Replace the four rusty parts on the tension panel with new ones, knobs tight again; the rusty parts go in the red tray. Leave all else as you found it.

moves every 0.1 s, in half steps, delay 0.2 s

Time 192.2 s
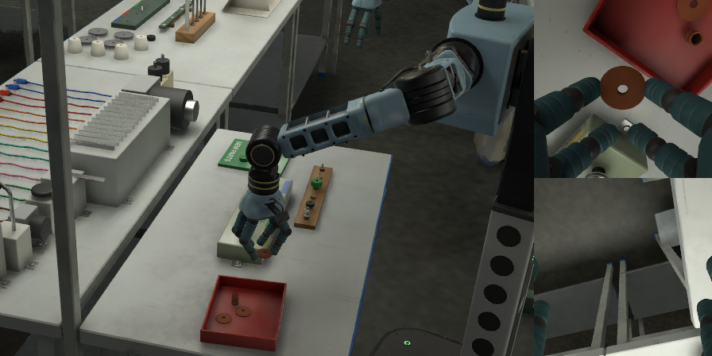C528 R573668786500600500452500412112t519434631i519566631m481566631r481434631e642626817 L506717584501600501421501439027t518521631i519478631m481489628r481512628e575629584

L502546416497402501500
L501544443497424501500
L502530471497454501500
hold
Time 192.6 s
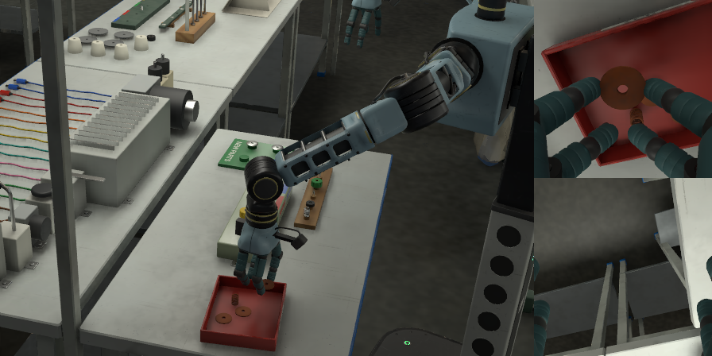C528 R573668786500600500452500412112t519434631i519566631m481566631r481434631e642626816 L506725569500600501468501405027t518521631i519478631m481489628r481512628e571633585

L503504497500492500500
L504498501500498500500
L504498501
hold
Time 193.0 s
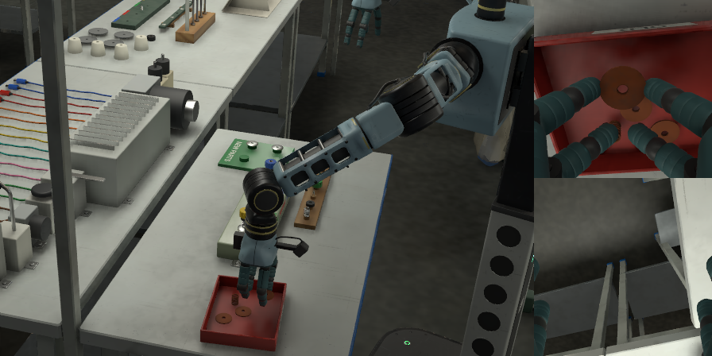C528 R573668786500600500452500412112t519434631i519566631m481566631r481434631e642626817 L506727567500600500478500403027t518521631i519478631m481489628r481512628e570634585

L501508503
L500522506
L502534507
L502536507
L501528503
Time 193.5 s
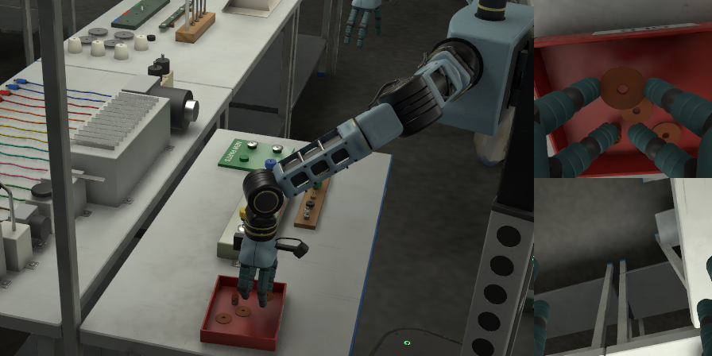C528 R573668786500600500452500412112t519434631i519566631m481566631r481434631e642626816 L505729568500600500477500403027t518521631i519478631m481489628r481512628e569636586

hold
hold
hold
L504498501
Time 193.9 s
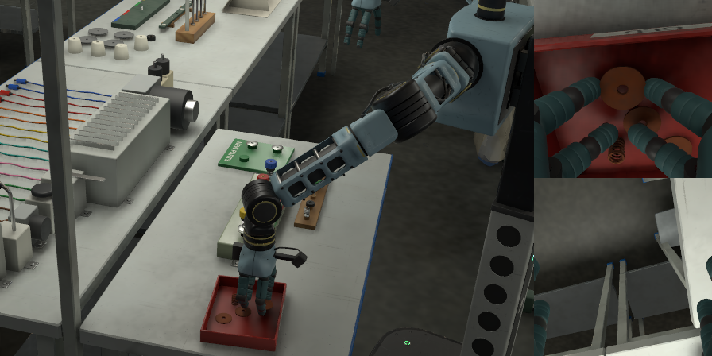C528 R573668786500600500452500412112t519434631i519566631m481566631r481434631e642626816 L505734568500600500477500403027t518521631i519478631m481489628r481512628e568637586

Lt500494498i500509498
Lt500495498i500507498
Lt500498500i500502500
Lt500501500i500499500m500499500r500501500
Lt500504500i500497500m500497500r500503500
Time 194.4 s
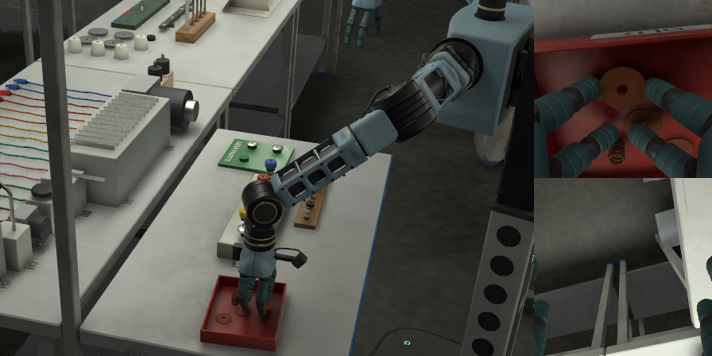C528 R573668786500600500452500412112t519434631i519566631m481566631r481434631e642626816 L505734568500600500477500403027t518521631i519478631m481489628r481512628e568637586

L502494501t500505500i500495500m500494501r500506501
L502478501t500507500i500494500m500488502r500512502
L503458503500502500500t500503500i500498500m500488502r500512502
L503436510500514500500m500490502r500510502
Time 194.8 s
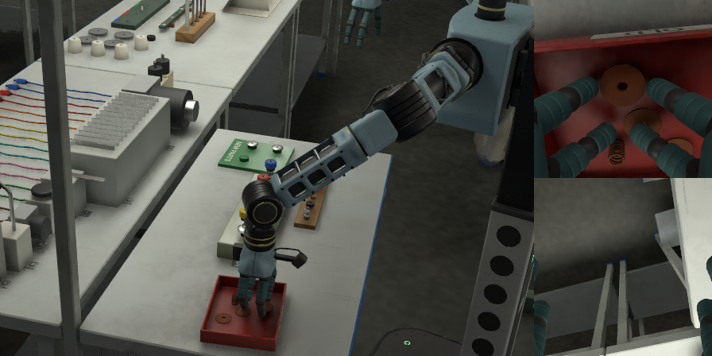C528 R573668786500600500452500412112t519434631i519566631m481566631r481434631e642626816 L505734568500600500477500403035t518525631i519474631m481485629r481515629e568637586

L505420521500528500500m500494501e533466490
L506412542500540500500m500496501
L509412565500548500500r500502500
L511422597500558500500
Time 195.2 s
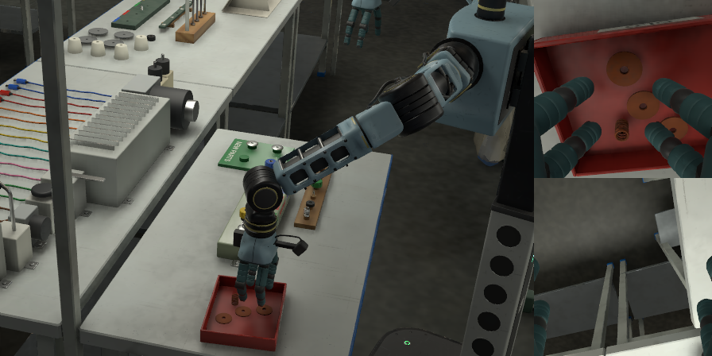C528 R573668786500600500452500412112t519434631i519566631m481566631r481434631e642626816 L506723570500600500468500405039t518528631i519472631m481475631r481526631e573631584

L514432624500566500500r500501500
L516448648500572500500
L518460661503574499500
L522474669503576499500e489510500
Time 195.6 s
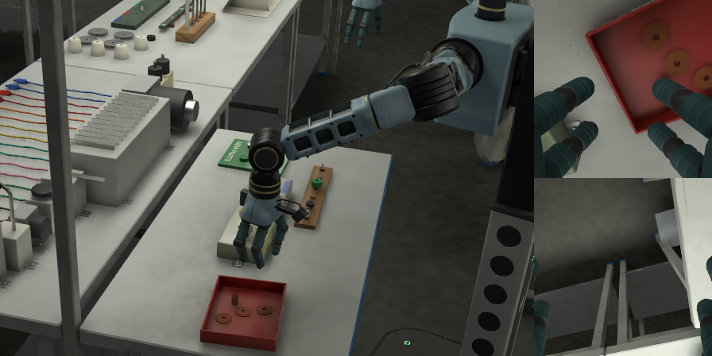C528 R573668786500600500452500412112t519434631i519566631m481566631r481434631e642626816 L507711586499600499439499421039t518528631i519472631m481473631r481527631e578625584

L523484671503578499500
L523492671503578499500
L523498671501580498500
L524500669501578498500
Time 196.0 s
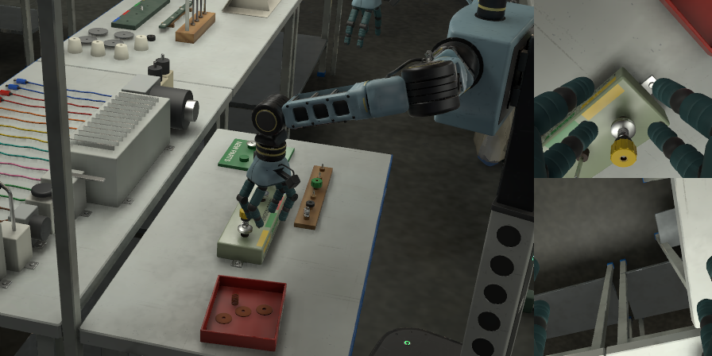C528 R573668786500600500452500412112t519434631i519566631m481566631r481434631e642625816 L510706613500600499412499453039t518528631i519472631m481473631r481527631e575627584

L524500669502578501500
L523498665502578501500
L524498663502578501500
L522498660502578501500
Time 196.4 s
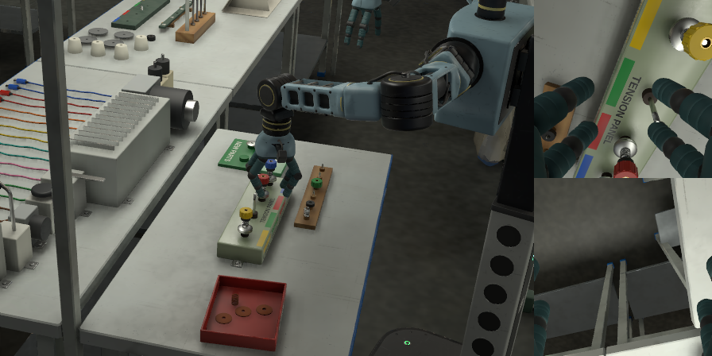C528 R573668786500600500452500412112t519434631i519566631m481566631r481434631e642625816 L513706641500600499400500497039t518528631i519472631m481473631r481527631e563639588

L522500660502576501500
L523500658502576501500e415590610
L523500658502576501500
L521498658502578501500
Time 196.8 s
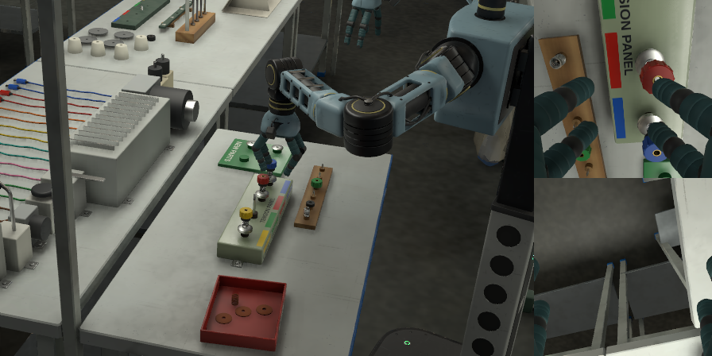C528 R573668786500600500452500412112t519434631i519566631m481566631r481434631e642625816 L516706668500600499409500541039t518528631i519472631m481473631r481527631e549656602

L520498655500578500500
L521500653500578500500
L519502653502576501500
L518508650502576501500
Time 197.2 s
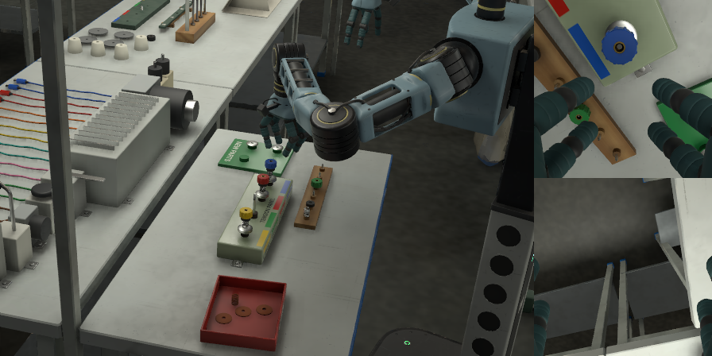C528 R573668786500600500452500412112t519434631i519566631m481566631r481434631e642626816 L519707694500600499435501576039t518528631i519472631m481473631r481527631e538665625

L516514649502576501500
L515528641502576501500
L512542629502572501500
L509560603504564501500
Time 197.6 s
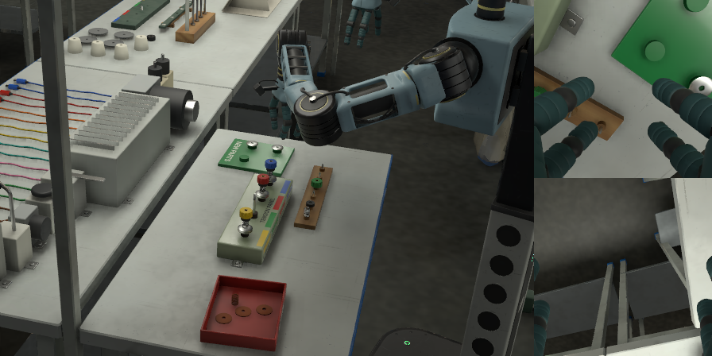C528 R573668787500600500452500412112t519434631i519566631m481566631r481434631e642626816 L522708719500600499474501597039t518528631i519472631m481473631r481527631e534666648

L505572578504556501500
L501572545504546501500
L501562522504534501500
L500542506504520501500
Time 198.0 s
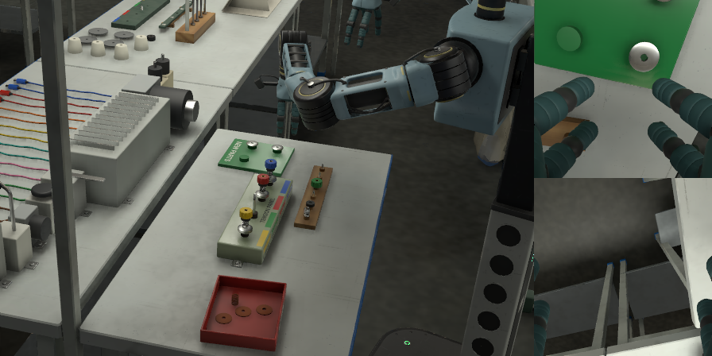C528 R573668787500600500452500412112t519434631i519566631m481566631r481434631e642626817 L523718737500600499511501599039t518528631i519473631m481473631r481527631e537668663

hold
hold
hold
L501500496500500500500
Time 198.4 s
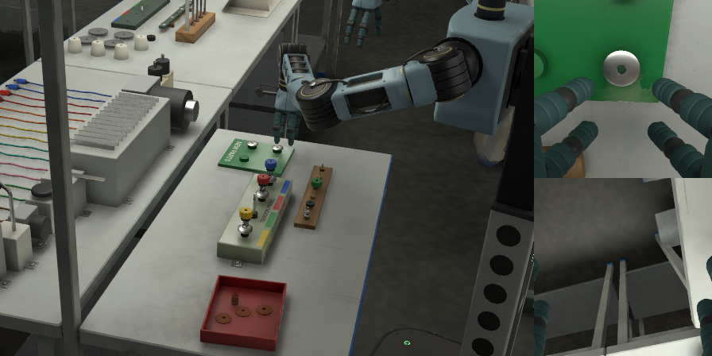C528 R573668787500600500452500412112t519434631i519566631m481566631r481434631e643626817 L523724739500600500523500597039t518528631i519473631m481473631r481527631e538669663

hold
L499508496
L497524497
L497538497
L499544497
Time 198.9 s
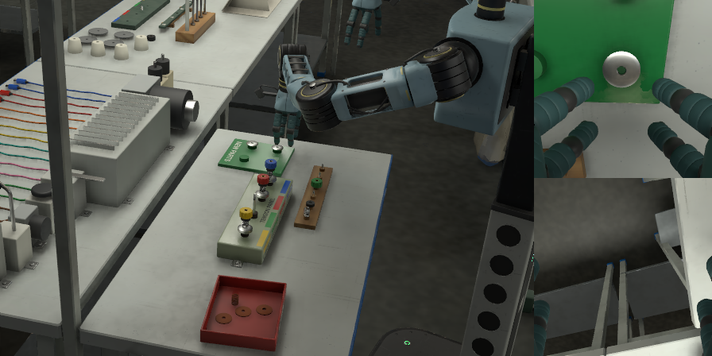C528 R573668787500600500452500412112t519434631i519566631m481566631r481434631e643626817 L523725738500600500523500597039t518528631i519473631m481473631r481527631e538670663

L501538498t500489500i500510500m500505500r500490500
hold
L501510498t500495500i500506500m500505500r500495500
Lt500501500i500500499m500505500r500496500
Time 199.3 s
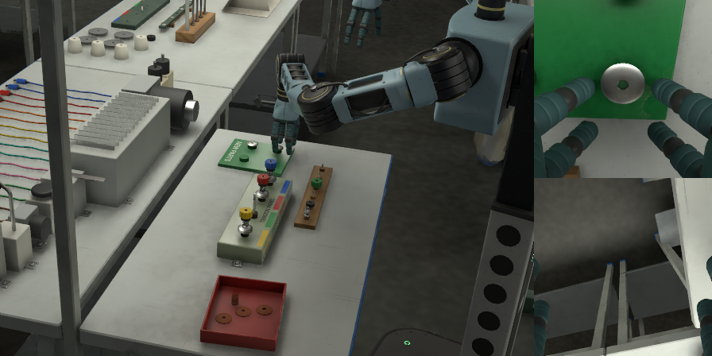C528 R573668787500600500452500412112t519434631i519566631m481566631r481434631e642626817 L523732738500600499523501597031t518523631i519476631m481475631r481524631e539672664

Li500501499m500505500
Lt500498500i500504499m500501500r500499500
Lt500494498i500509498m500505498r500495498
Lt500492498i500512497m500507497r500492497
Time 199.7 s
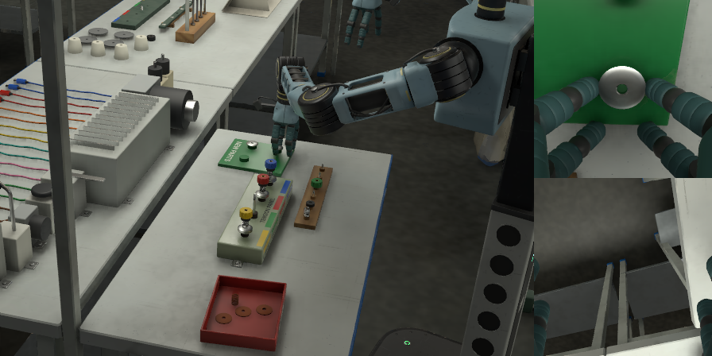C528 R573668787500600500452500412112t519434631i519566631m481566631r481434631e642626817 L522733738500600500523500597030t518523631i519477631m481480631r481518631e539672664

hold
hold
hold
L501498496
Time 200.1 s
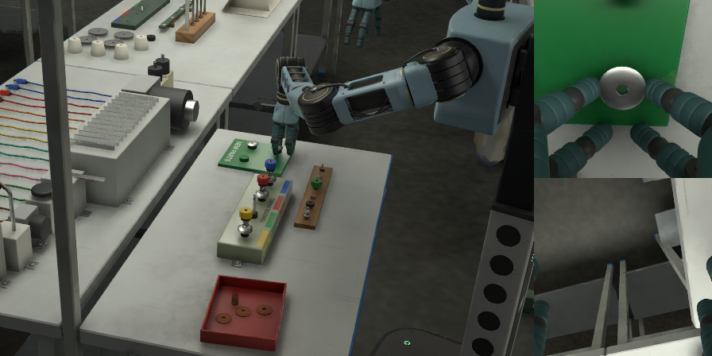C528 R573668787500600500452500412112t519434631i519566631m481566631r481434631e642626817 L522733738500600500523500597027t518521631i519478631m481486629r481512628e539672664

L502498494
hold
hold
hold
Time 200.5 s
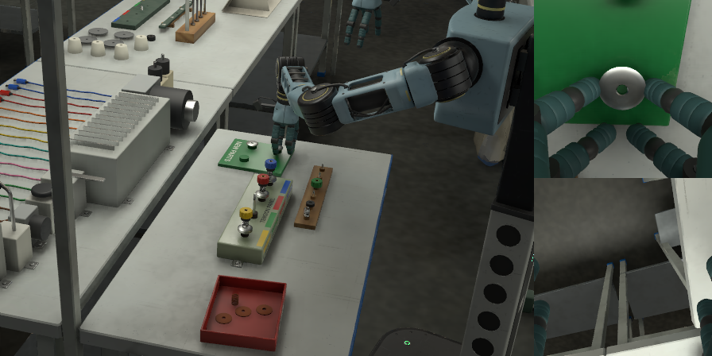C528 R573668787500600500452500412112t519434631i519566631m481566631r481434631e642626817 L522733738500600500523500597027t518521631i519478631m481487628r481510628e539672663

hold
L501488498
L499474496
L498450487
L497430471
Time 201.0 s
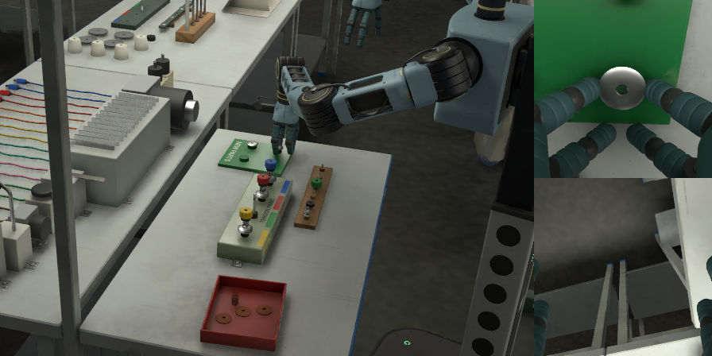C528 R573668787500600500452500412112t519434631i519566631m481566631r481434631e642626817 L522731738500600500523500597027t518521631i519478631m481487628r481510628e539671663

L492420438
L488420407
L482430375
L479442353
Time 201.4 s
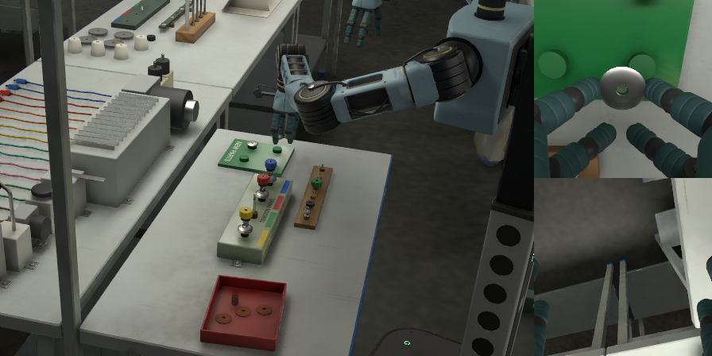C528 R573668787500600500452500412112t519434631i519566631m481566631r481434631e643626817 L521719730499600500523500597027t518521631i519478631m481487628r481510628e535667654

L478452340
L478460333
L478464333
L478466333
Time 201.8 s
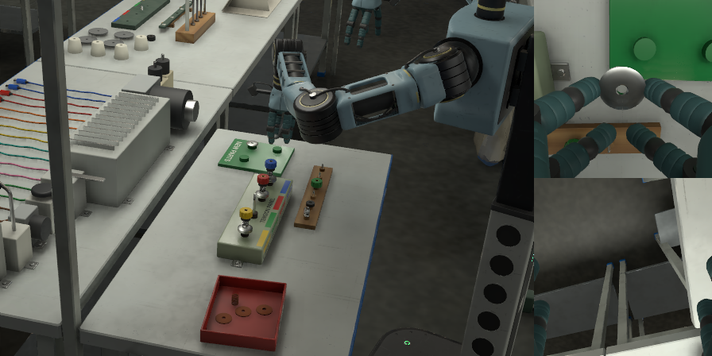C528 R573668786500600500452500412112t519434631i519566631m481566631r481434631e643626817 L517711706499600501523499597027t518521631i519478631m481487628r481510628e535663631

L478464333
L478464333
L478468331
L478472333
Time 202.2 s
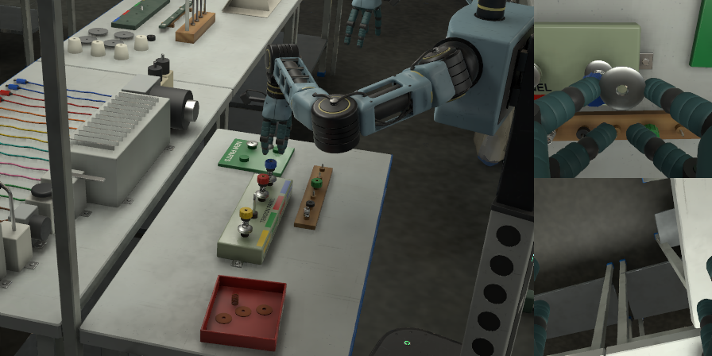C528 R573668786500600500452500412112t519434631i519566631m481566631r481434631e642626817 L513705678499600501523500597027t518521631i519478631m481487628r481510628e544655608

L479484340
L482496352
L485518378
L488536407
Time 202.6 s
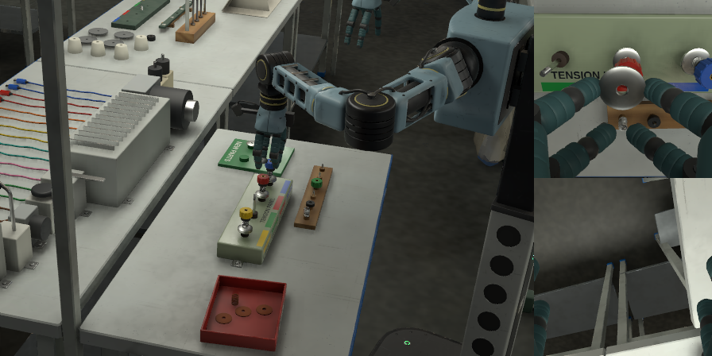C528 R573668786500600500452500412112t519434631i519566631m481566631r481434631e642626817 L509702652500600501523499597027t518521631i519478631m481487628r481510628e558644592

L493550442
L497550467
L500536487
hold
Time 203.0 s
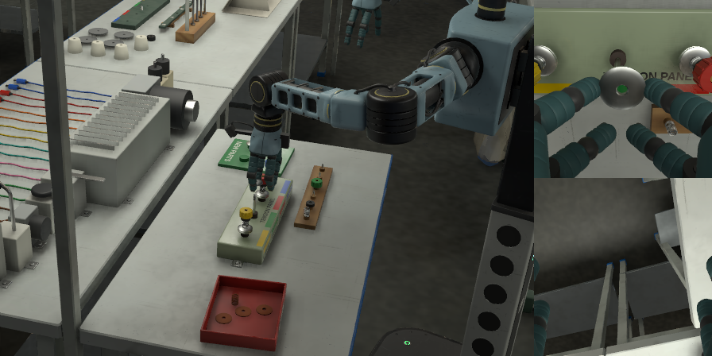C528 R573668786500600500452500412112t519434631i519566631m481566631r481434631e642626816 L508709640500600500523500597027t518521631i519478631m481487628r481510628e563640588

hold
hold
hold
hold
hold
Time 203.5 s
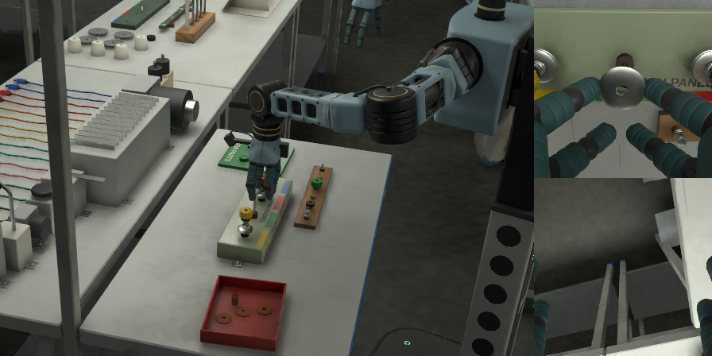C528 R573668786500600500452500412112t519434631i519566631m481566631r481434631e642626816 L508712639500600500523500597027t518521631i519478631m481487628r481510628e563641588

L503498503
hold
hold
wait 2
L502504501
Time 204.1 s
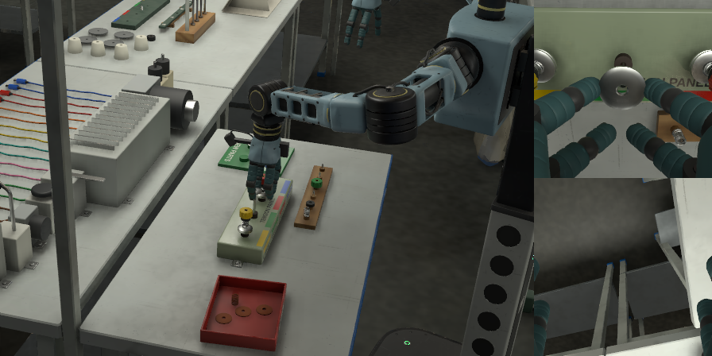C528 R573668786500600500452500412112t519434631i519566631m481566631r481434631e642626816 L508712639500600500523500597027t518521631i519478631m481487628r481510628e563641588

L504508501
L504512501
L504512499
L503508499
hold
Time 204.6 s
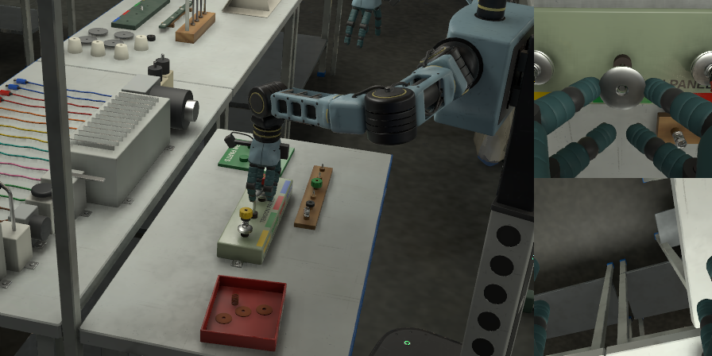C528 R573668786500600500452500412112t519434631i519566631m481566631r481434631e642626816 L508713640500600500523500597027t518521631i519478631m481487628r481510628e563641589

hold
hold
L502512501
L502528501
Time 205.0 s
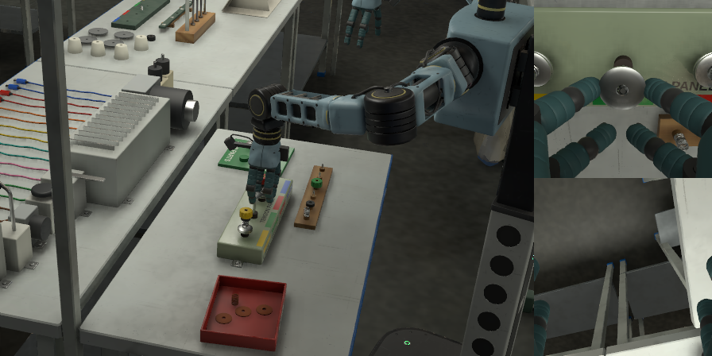C528 R573668786500600500452500412112t519434631i519566631m481566631r481434631e642626816 L508714639500600500523500597027t518521631i519478631m481487628r481510628e563641589

L502540501
L502544501
L503542499
L504538499
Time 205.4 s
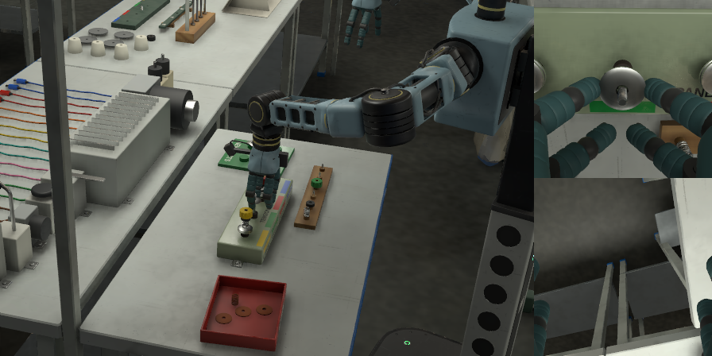C528 R573668786500600500452500412112t519434631i519566631m481566631r481434631e642626816 L508720639500600500523500597027t518521631i519478631m481487628r481510628e561643589

L502524501
hold
hold
hold
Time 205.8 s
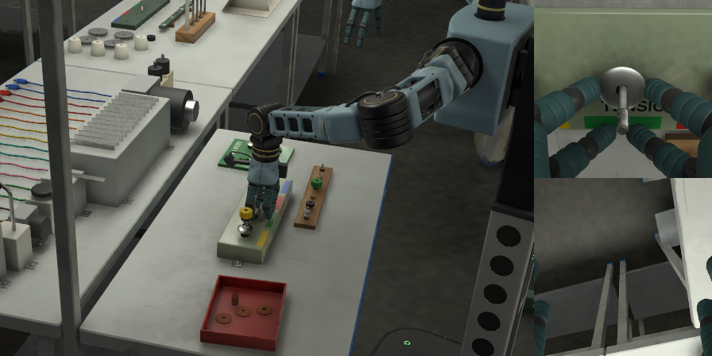C528 R573668786500600500452500412112t519434631i519566631m481566631r481434631e642626816 L508725639500600500523500597027t518521631i519478631m481487628r481510628e561644590

hold
Lt500496499i500505499
Lt500501500i500501500
Lt500502500i500498500m500498500r500502500
L503496499t500504500i500496500m500495500r500505500
L503480499t500507500i500493500m500490502r500512502
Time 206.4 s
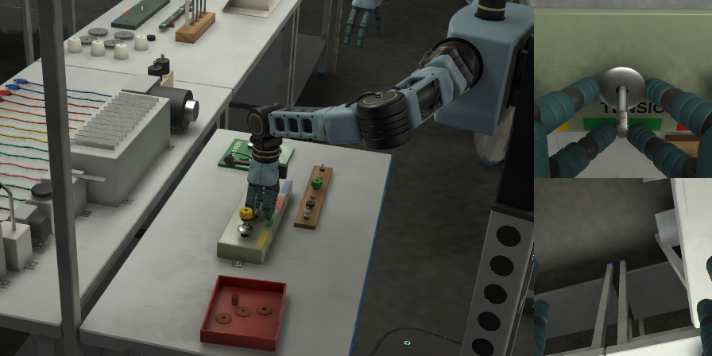C528 R573668786500600500452500412112t519434631i519566631m481566631r481434631e642626816 L508725640500600500523500597029t518522631i519477632m481487628r481510628e561644590

L504462501t500505500i500495499m500489502r500513502
L504444501i500498499m500491502r500511502
L502434501m500493502r500508502
L502430501i500501500m500496501
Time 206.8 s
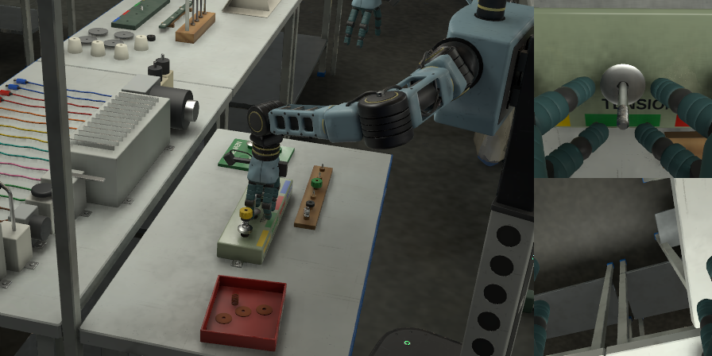C528 R573668786500600500452500412112t519434631i519566631m481566631r481434631e642626816 L508721640500600500523500597040t518528631i519472631m481478630r481521630e562643589

L502428505
L502432518
L501436539m500499500r500501500
L502450573
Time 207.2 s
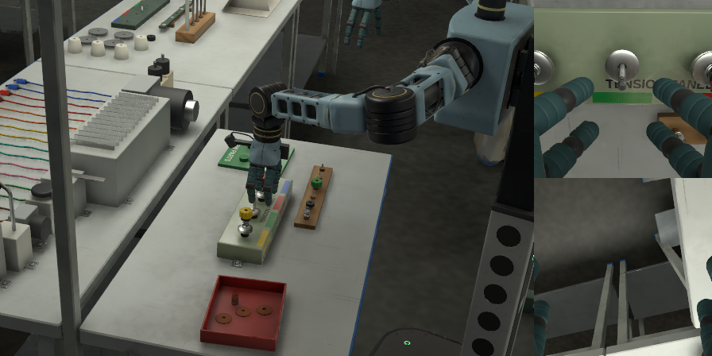C528 R573668786500600500452500412112t519434631i519566631m481566631r481434631e642626816 L508710640500600500523500597040t518528631i519472631m481473631r481527631e563640588

L500466604
L499488631
L497502647e415566587
L500514657
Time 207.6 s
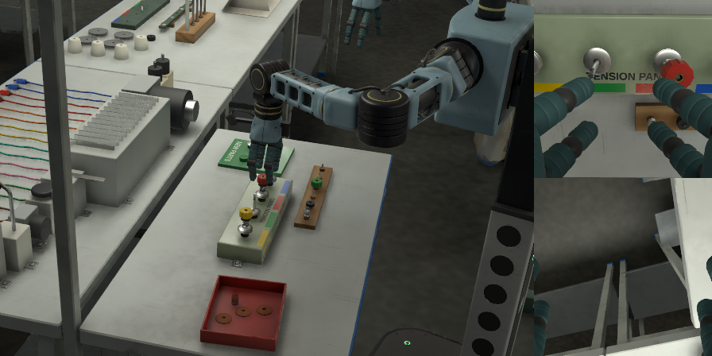C528 R573668786500600500452500412112t519434631i519566631m481566631r481434631e642626816 L507702652500600500523500597040t518528631i519472631m481473631r481527631e554647595

L502520659
L502524659
L502524659
L502524659
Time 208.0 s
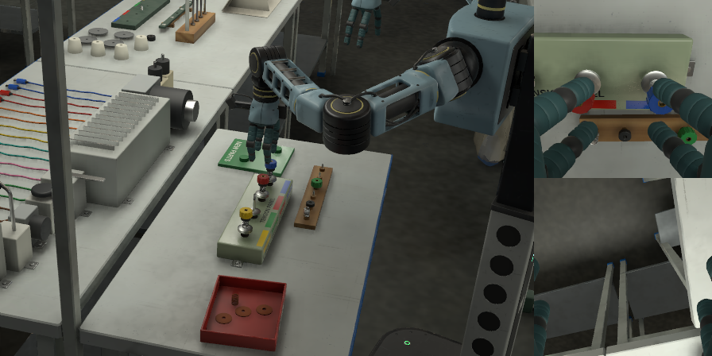C528 R573668786500600500452500412112t519434631i519566631m481566631r481434631e642625817 L507705678500600499523501597040t518528631i519472631m481473631r481527631e541657613

L499524661
L500524659
L500526659
L500530657t500499500
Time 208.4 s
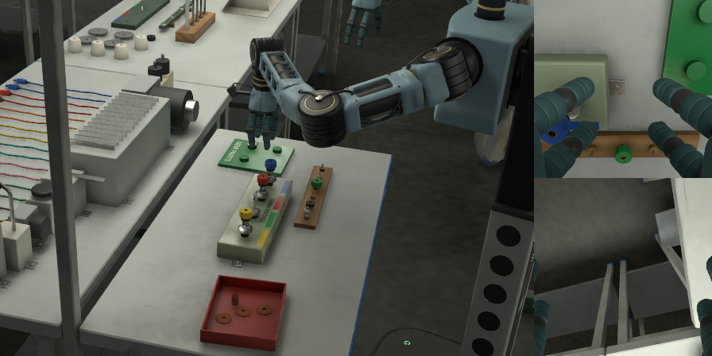C528 R573668786500600500452500412112t519434631i519566631m481566631r481434631e642625817 L506709704501600499523501597040t518528631i519472631m481473631r481527631e534663637

L500536651
L501546632
L499554606
L500558568
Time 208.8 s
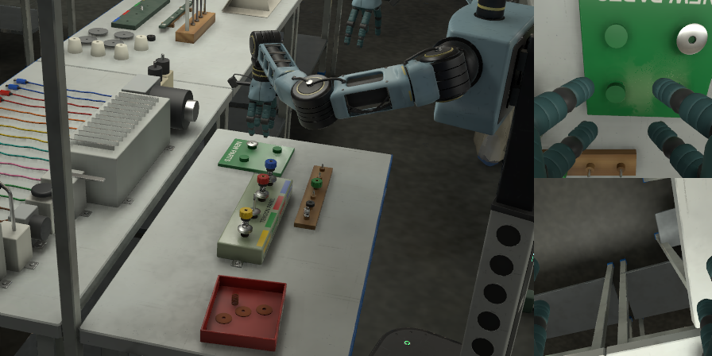C528 R573668787500600500452500412112t519434631i519566631m481566631r481434631e642625817 L506714730501600499523501597039t518527631i519472631m481473631r481527631e535663663

L499552538
L499536515
L499520502
L499508497
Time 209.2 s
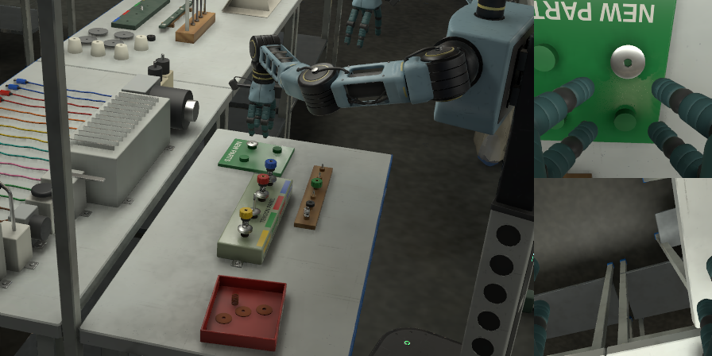C528 R573668787500600500452500412112t519434631i519566631m481566631r481434631e643625817 L506723742500600499523501597039t518527631i519472631m481473631r481527631e539664674

hold
hold
hold
hold
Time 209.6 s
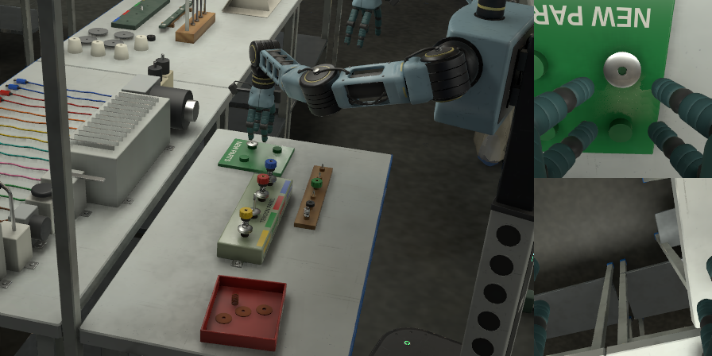C528 R573668787500600500452500412112t519434631i519566631m481566631r481434631e643625817 L506724743500600500523500597039t518527631i519472631m481473631r481527631e539664674

hold
L500498494
hold
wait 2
L501500496
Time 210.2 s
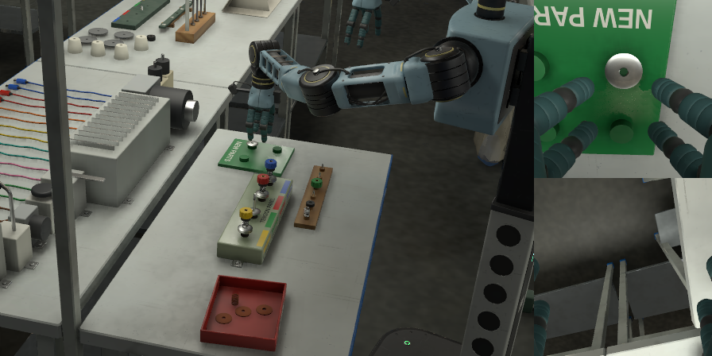C528 R573668787500600500452500412112t519434631i519566631m481566631r481434631e643625817 L506724742500600500523500597039t518527631i519472631m481473631r481527631e539665673

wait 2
L501516498
L501532498
L501544498
L501542498t500494500i500506500m500506500r500494500
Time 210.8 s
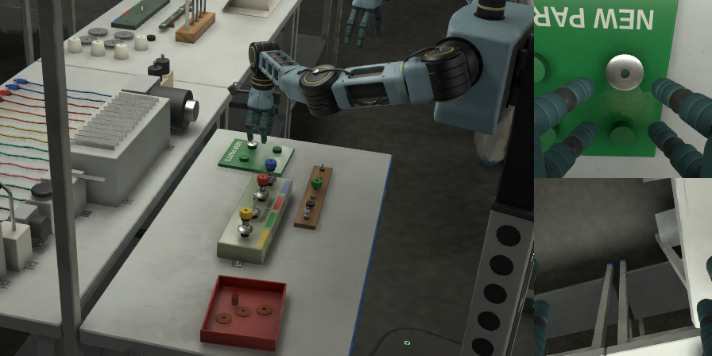C528 R573668787500600500452500412112t519434631i519566631m481566631r481434631e643625817 L506727742500600500523500597039t518527631i519472631m481473631r481527631e540665674

L501530498t500498500i500502500m500503500r500497500
Lt500495499i500508498m500508498r500492498
Lt500495500i500505500m500505500r500495500
L503500497r500495500
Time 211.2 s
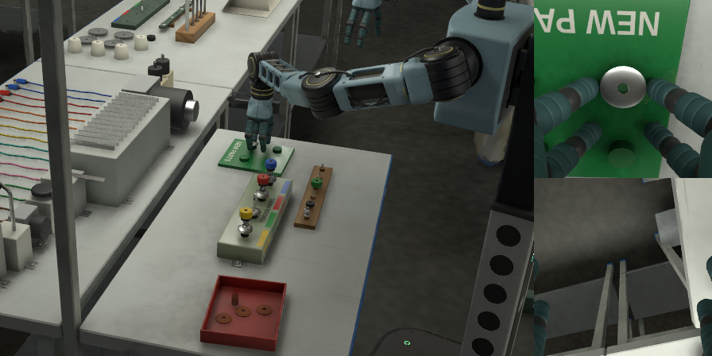C528 R573668787500600500452500412112t519434631i519566631m481566631r481434631e643625817 L505733742500600500523500597032t518524631i519476631m481477631r481523631e541667675

Lt500501500i500498501m500503501r500497501
Lt500499499i500503499m500501500r500499500
Lt500495498i500508497m500505498r500495498
Lt500493498i500511497m500507497r500493497
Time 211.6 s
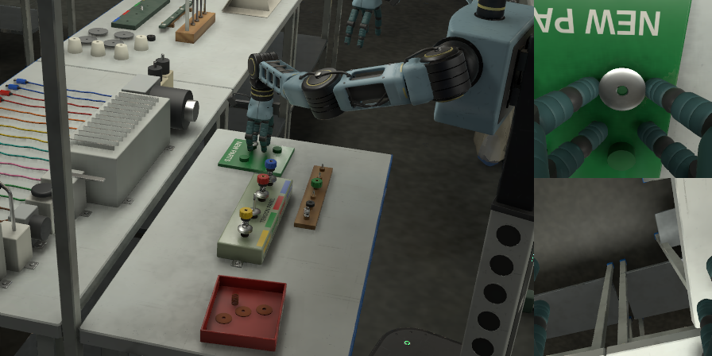C528 R573668787500600500452500412112t519434631i519566631m481566631r481434631e643625817 L506733742500600500523500597030t518523631i519476631m481481631r481519631e541667675

hold
Lm500504499
Lt500494499
hold
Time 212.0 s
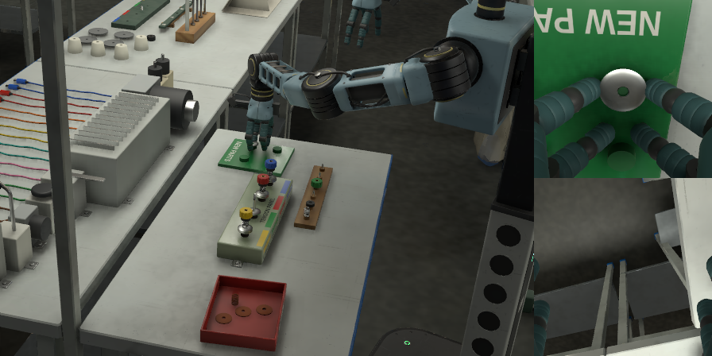C528 R573668787500600500452500412112t519434631i519566631m481566631r481434631e643625817 L506733742500600500523500597027t518521631i519478631m481488628r481512628e541667675

hold
L501488496
L502474494
L503452486
L503434473
